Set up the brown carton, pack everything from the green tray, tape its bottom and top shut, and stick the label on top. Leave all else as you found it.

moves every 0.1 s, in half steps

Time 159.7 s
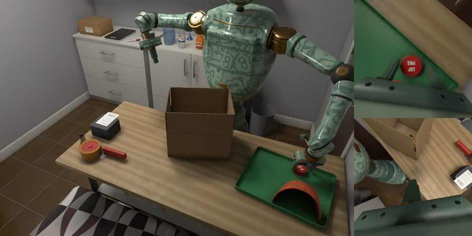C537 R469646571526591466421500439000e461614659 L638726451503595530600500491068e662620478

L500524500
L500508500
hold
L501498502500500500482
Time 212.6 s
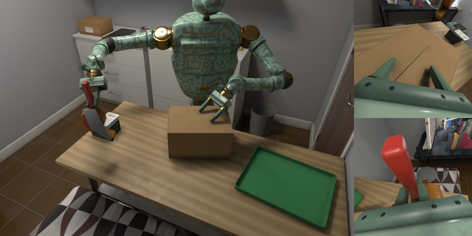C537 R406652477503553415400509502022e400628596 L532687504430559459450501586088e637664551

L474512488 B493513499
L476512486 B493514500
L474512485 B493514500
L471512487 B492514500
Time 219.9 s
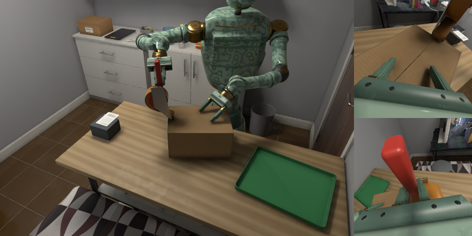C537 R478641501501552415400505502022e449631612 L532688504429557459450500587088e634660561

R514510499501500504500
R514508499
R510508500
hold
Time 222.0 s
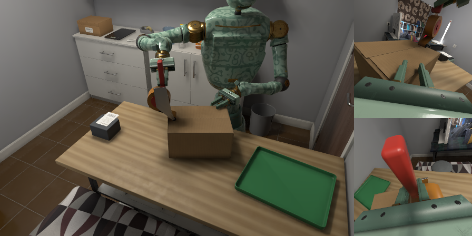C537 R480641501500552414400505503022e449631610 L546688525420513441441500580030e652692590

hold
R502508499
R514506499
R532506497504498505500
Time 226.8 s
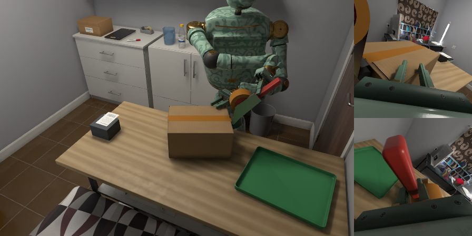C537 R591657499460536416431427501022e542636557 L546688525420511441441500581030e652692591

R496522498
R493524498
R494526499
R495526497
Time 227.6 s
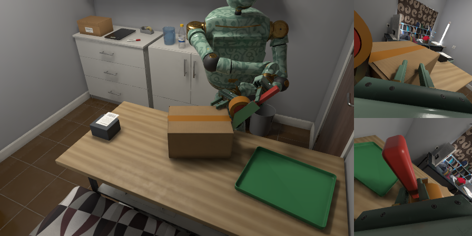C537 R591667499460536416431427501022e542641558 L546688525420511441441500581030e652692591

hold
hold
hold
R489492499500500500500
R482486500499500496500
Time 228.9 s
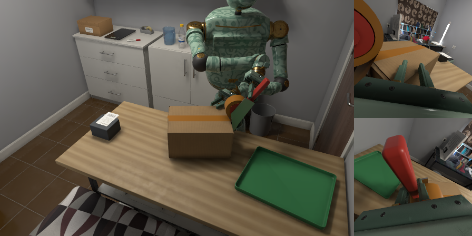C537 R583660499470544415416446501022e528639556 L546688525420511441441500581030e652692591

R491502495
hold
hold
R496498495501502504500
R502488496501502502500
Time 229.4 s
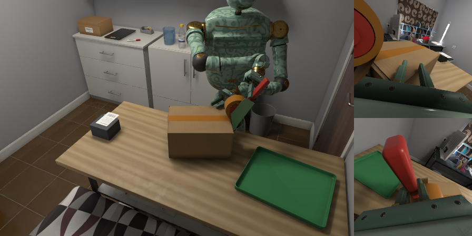C537 R583660499470545416416446501022e528639556 L546688525420511441441500581030e652692591

R512470498499502496500 L502522499
R517452499498500488500 L499518498
R504426499499500483500e493466495 L500506500
R484408500499500477500e474458493 L500492500
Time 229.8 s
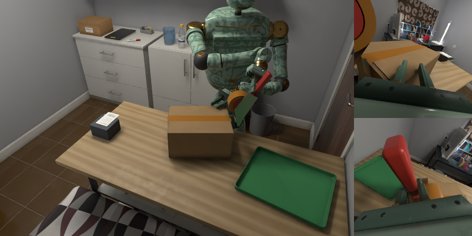C537 R585651499473547416412453502022e529635555 L546688525420513441441500580030e652692590

R460406502500500474500e449462495 L501480504505500493500
R439420501498500476500 L502472512505500493500
R413444502498500476500 L507476521506500492500
R393468503498500476500 L509482524507500489500
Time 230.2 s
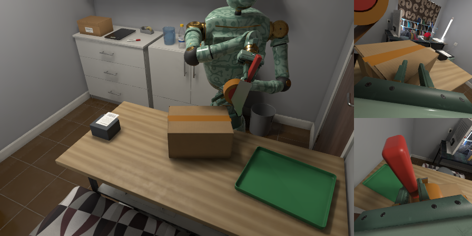C537 R572634499484551416404472502022e514630555 L547683527421519442440500580030e654690587

R383484503498500476500 L510486525507500489500
R380488503499502477500 L510486528508500491500
R380488503499502477500 L510486528508500491500
R380488503499502477500 L510486525507500489500
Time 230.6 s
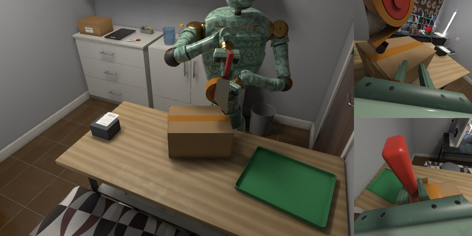C537 R548631499493553416400491502022e489634563 L549680532423528443440500580030e655689586

R379490501498500478500 L508484522507500489500
R381494500498500478500 L502484519508502491500
R382498499499500480500 L499482514506502492500
R381500497499502483500 L498482510505502491500
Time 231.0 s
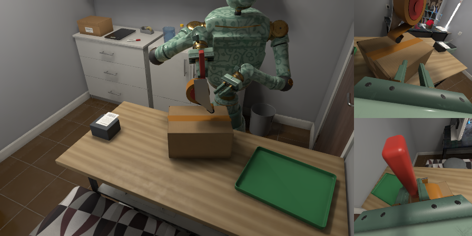C537 R522631499503553415400508502022e468639579 L550677536425536445441500581030e654687583

R380504496500502484500 L492480506505502493500
R381506494500502484500 L488480502505502493500
R380508493499502486500 L486480499503502495500
R381512492499500486500 L486478496503502495500
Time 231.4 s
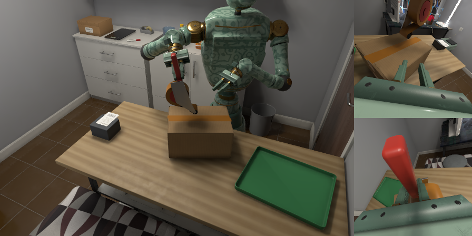C537 R496633498509552415402521502022e456639597 L548673537426542448442500582030e650684579

R383512493499500486500 L486476496503502495500
R380510493499502486500 L486476496503502495500
R380510493500502487500 L486476496503502495500
R383510493501500486500 L485478497503502495500
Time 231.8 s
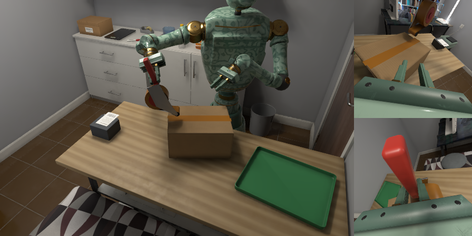C537 R470636496515550415405532502022e451637608 L544668535427546450444500583030e645680574

R387510492499500486500 L486478496503502495500
R396510493497502487500 L488480495
R424508496501502492500 L490486498500502497500
R455504499501502494500 L494490499502500499500
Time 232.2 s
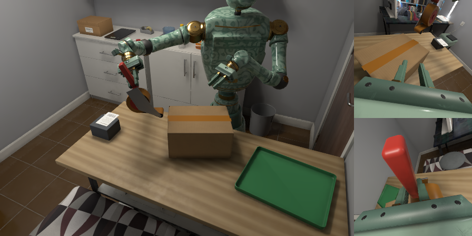C537 R448638494520548415409541502022e451638608 L541664535428549452445500583030e641676571

R482500500 L500494500502500499500
hold
hold
hold
hold
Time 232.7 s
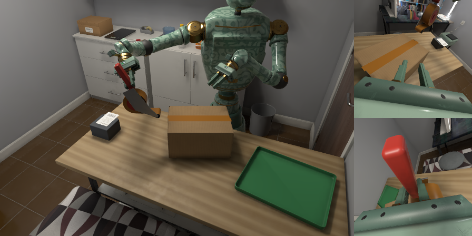C537 R446639494520548415409542503022e451638607 L541663534428550452445500583030e640675570

hold
R501492504
R501492504500500497500
hold
hold
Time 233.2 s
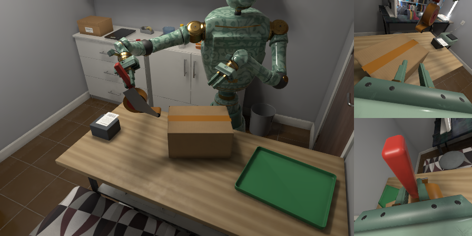C537 R446638494520548415410542503022e451638607 L541663534428550452445500583030e640675570

hold
B502497501
B506492502
B510486503
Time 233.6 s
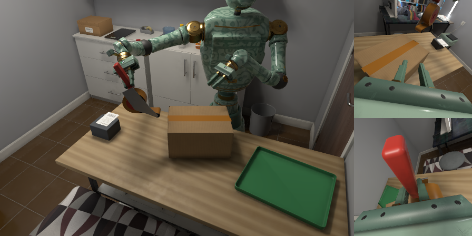C537 R445638493520548415409542502022e450638606 L540663533428550452445500583030e639675569

B514480504
B518475505
B522471507
B524468508
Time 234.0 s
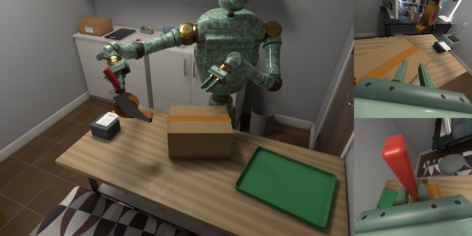C537 R436638482522548415409542501022e440638596 L530663524429550451443500582030e629675563

B525465508
B527463508
B527463508
B527463508
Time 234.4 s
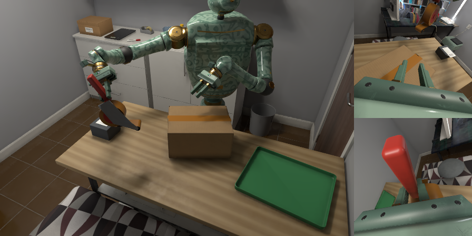C537 R424639467524548416409542499022e426638582 L517663511430550449441500581030e616675553

B526465508
B524467508
B522470507
B519474506
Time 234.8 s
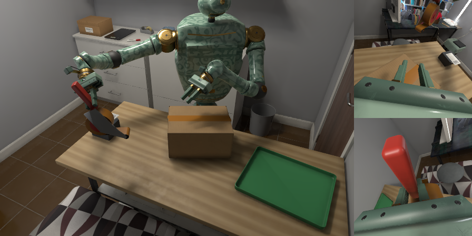C537 R414639454526548416410543497022e412638568 L506663500431550448439500579030e603675544

B516479504
B512484503
B507489502
hold
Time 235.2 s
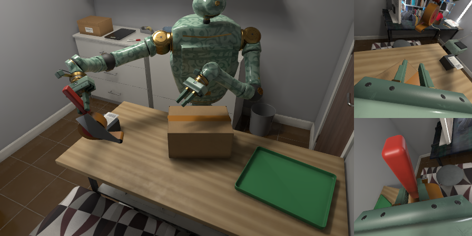C537 R409639448527548417410543496022e406638561 L501663495432550447439500579030e597675538

hold
hold
hold
hold
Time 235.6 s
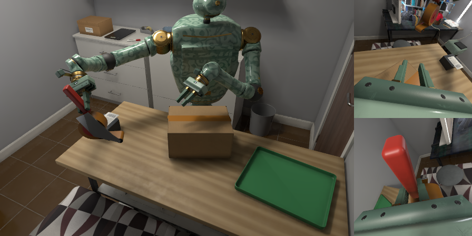C537 R409638448526548416410542496022e406638561 L501663495432550447439500579030e597675539

hold
hold
hold
hold
hold
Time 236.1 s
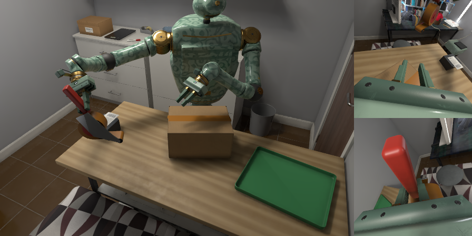C537 R409638448527548416410542496022e406638561 L501663495432550447439500579030e597675539

R500510513506492508500 L518498509500504497500
R502524527516484516500 L538498521502508493500
R502544543526474528500 L565500532504512489500
R502562556535464539500 L586502541506518485500
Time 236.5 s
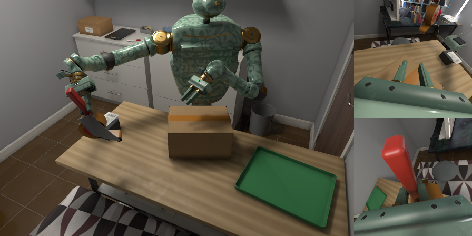C537 R409644453529561426406532490022e406637561 L508663499431554451443502582030e604675538

R499570565538458543500 L598502546508520481500
R496572568541458544500 L602500548506520479500
R495572569543458545500 L602500548506520479500
R495570569543456545500 L602500548508522481500e596460519
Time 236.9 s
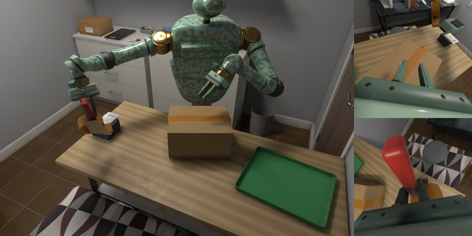C537 R408660467523587457406508466022e406635558 L529663509433565464456505590030e625668539

R492570566543456545500 L599500545508522481500e590460524
R491574564543458545500 L595500543508522481497e583456528
R491580555541460544500 L582500536508522478497e570454522
R493586545540460542500 L567500528508522478490e548454515
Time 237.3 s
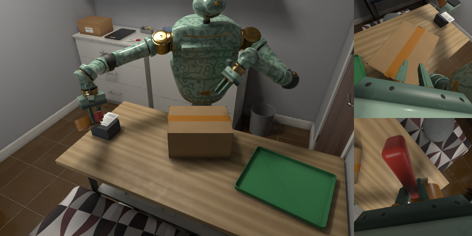C537 R406676480501600490421495439022e408637556 L549663518438575477472506596027e643659544

R494598531539462541500 L550500516508522478500
R497608518536464540500 L536498506508524478491
R499616506533466537500 L522498498508524478500
R500616497532468536500 L511498494508524478494
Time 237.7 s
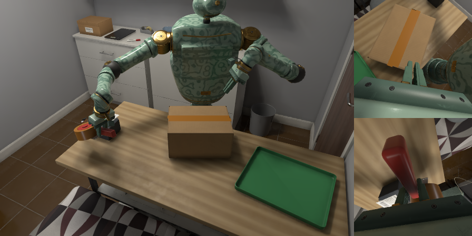C537 R405699484473595513442495419022e415646549 L557662520448585491489504599006e646650543

R502606496528474531500 L504498492506520482500
R502590496520480525500 L502500493504516486500
R502570499512488518500 L503500497502510490500
R502554499507494512500 L503498500501504494500
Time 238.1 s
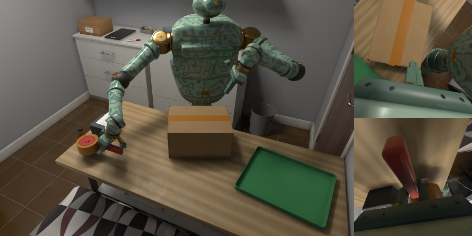C537 R406719483455587522456500410022e425656542 L557662518457590501502500600000e642645538

R500542500 L501498502500502497500
R500536500499498506540
R500520503499500506540
R501506502500500503536
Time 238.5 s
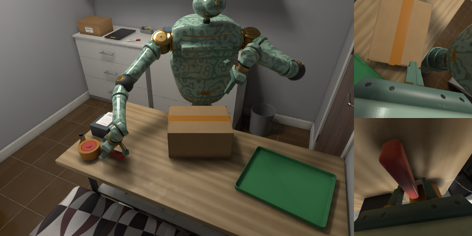C537 R406726483452585523457500410061e429659540 L557662518458591501503500600000e642644537

hold
hold
hold
hold
R507486499
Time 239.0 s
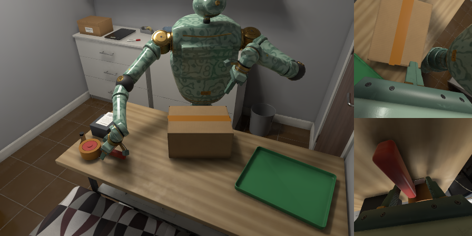C537 R406726483452585523457500410066e430659540 L557662518458591501503500600000e642644537

R516470494
R528446493
R533428499498500501488
R526422525494500502500
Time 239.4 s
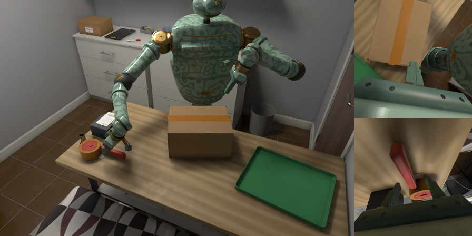C537 R411716482452585522458499409064e427657540 L557662518458591501503500600000e642644537

R514426551491500502479
R504434567490500500500
R501444567490500500497
R501460554494500502500
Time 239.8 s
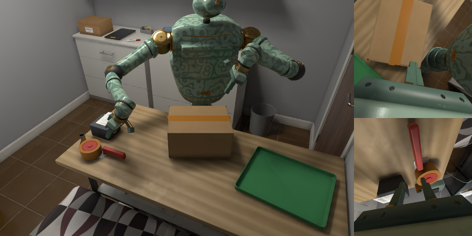C537 R413702494450586514459491409040e413649553 L557662518458591501503500600000e642644537

R500476534497500503500
R500488516
hold
hold
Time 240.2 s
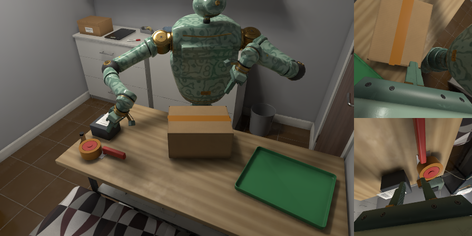C537 R413699498449585512459489410040e410646556 L557662518458591501503500600000e642644537

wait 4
R498500501
hold
hold
R500500500
hold
B498500496
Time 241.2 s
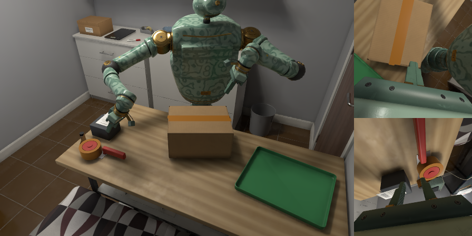C537 R413699498449585513459489410040e410646556 L557662518458591501503500600000e642644537

B491501484
B482503468
B474505453
B467507441
